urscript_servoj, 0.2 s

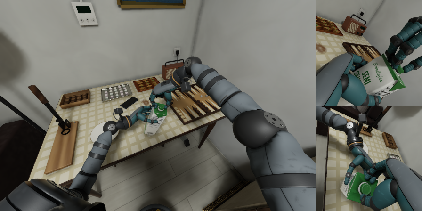R joints 94 -11 -80 34 116 -77 -57, 481 155 239, 0 2 -100, -19 98 1, 33, tips 15 22 124, 24 70 125, 6 70 125, -10 40 66, -22 39 60. L joints -3 23 14 110 77 -46 30, 479 182 163, 35 -90 -27, -94 -35 -5, 62, tips 14 -8 125, 21 -85 126, 4 -86 125, -12 -86 122, -27 -86 109. Torso joints 693. Camera 131 32 581, 69 27 -68, 36 -93 0
servoj([1.6474, -0.1945, -1.3954, 0.5918, 2.0260, -1.3447, -0.9999]) # right
rq_move(168) # right
set_thumb([0.015, 0.022, 0.124]) # right
set_index([0.024, 0.070, 0.125]) # right
set_middle([0.006, 0.070, 0.125]) # right
set_ring([-0.010, 0.040, 0.066]) # right
set_little([-0.022, 0.039, 0.060]) # right
servoj([-0.0583, 0.4054, 0.2382, 1.9147, 1.3366, -0.8099, 0.5181]) # left
rq_move(89) # left
set_thumb([0.014, -0.008, 0.125]) # left
set_index([0.021, -0.085, 0.126]) # left
set_middle([0.004, -0.086, 0.125]) # left
set_ring([-0.012, -0.086, 0.122]) # left
set_little([-0.027, -0.086, 0.109]) # left
set_torso([0.693])

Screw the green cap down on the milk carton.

servoj([1.6421, -0.1864, -1.4021, 0.6086, 2.0194, -1.3451, -0.9939]) # right
rq_move(178) # right
set_thumb([0.015, 0.021, 0.124]) # right
set_index([0.024, 0.066, 0.125]) # right
set_middle([0.006, 0.066, 0.125]) # right
set_little([-0.021, 0.039, 0.059]) # right
servoj([-0.0595, 0.4081, 0.2392, 1.9099, 1.3360, -0.8143, 0.5209]) # left
rq_move(130) # left
set_thumb([0.014, -0.025, 0.123]) # left
set_index([0.021, -0.079, 0.125]) # left
set_middle([0.005, -0.082, 0.125]) # left
set_ring([-0.013, -0.084, 0.122]) # left
set_little([-0.027, -0.081, 0.110]) # left
